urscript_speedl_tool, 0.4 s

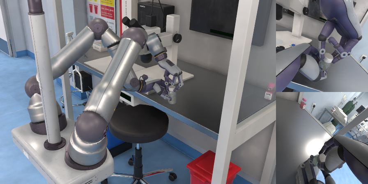R 177 610 1318, -1 100 -1, 81 0 -59, 24, tips 11 30 136, 24 70 137, 5 72 138, -11 28 70. L 173 654 1319, 81 53 -26, -39 14 -91, 34, tips 14 -26 136, 25 -77 138, 5 -76 138, -14 -71 134. Camera 1528, 0 44 90, 100 -1 0

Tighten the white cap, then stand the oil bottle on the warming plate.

speedl(in_tool([0.000, 0.000, 0.000, 0.00, 0.00, 0.00]), a=5) # right
rq_move(186) # right
set_thumb([-0.032, -0.067, 0.017]) # right
set_index([0.003, 0.030, 0.005]) # right
set_middle([0.000, 0.034, 0.011]) # right
set_ring([0.000, 0.000, 0.000]) # right
speedl(in_tool([0.000, 0.000, 0.000, 0.00, 0.00, 0.00]), a=5) # left
rq_move(209) # left
set_thumb([0.003, 0.000, 0.000]) # left
set_index([-0.003, 0.003, -0.003]) # left
set_middle([0.000, 0.000, 0.000]) # left
set_ring([0.000, 0.000, 0.000]) # left
